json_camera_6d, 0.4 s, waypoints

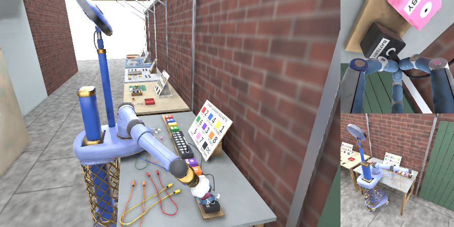R 195 381 910, 64 65 41, 70 -71 3, 2, tips 0 -7 131, 11 6 133, -6 4 134. Base. Camera 1618, -2 -92 -38
{"arm": {"position": [0.195, 0.381, 0.910], "rotation": [-0.305, -0.269, 0.913, 0.702, -0.711, 0.025], "gripper": 0.002, "thumb": [0.000, -0.007, 0.131], "index": [0.011, 0.006, 0.133], "middle": [-0.006, 0.004, 0.134]}, "base": [0.000, 0.000, 0.000]}

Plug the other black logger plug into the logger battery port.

{"arm": {"position": [0.197, 0.391, 0.914], "rotation": [-0.300, -0.272, 0.914, 0.705, -0.709, 0.020], "gripper": 0.004, "thumb": [0.000, 0.004, 0.123], "index": [-0.008, -0.004, 0.117], "middle": [0.015, -0.008, 0.115]}, "base": [0.000, 0.000, 0.000]}
